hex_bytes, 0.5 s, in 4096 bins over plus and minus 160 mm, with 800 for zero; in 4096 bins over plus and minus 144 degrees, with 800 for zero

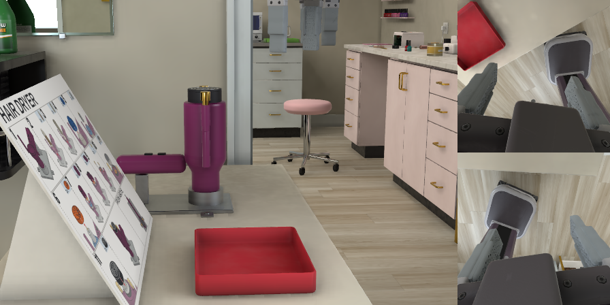R 185 48 1426, -1 100 -1, -29 0 96, 94. L 111 48 1150, -1 100 0, 61 1 80, 94. Base. Camera 361, 0 20 98, 100 0 0

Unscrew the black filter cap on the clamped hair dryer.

82F81F8108027FA8000008377F18158007FD800000D5D8538CB
